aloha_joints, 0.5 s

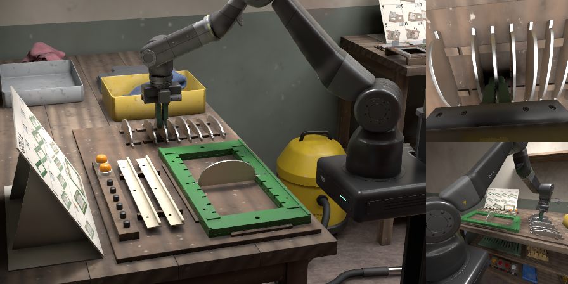R joints 32 54 62 0 63 57, 551 -387 912, 0 0 -100, -100 -1 0, 5. Torso joints 469. Base. Camera 968 1551 1625, -26 -89 -36, -96 28 0
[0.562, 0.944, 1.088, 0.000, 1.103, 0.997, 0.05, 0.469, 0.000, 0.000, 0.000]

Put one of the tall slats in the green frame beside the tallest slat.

[0.560, 0.880, 1.060, 0.000, 1.196, 0.999, 0.00, 0.469, 0.000, 0.000, 0.000]
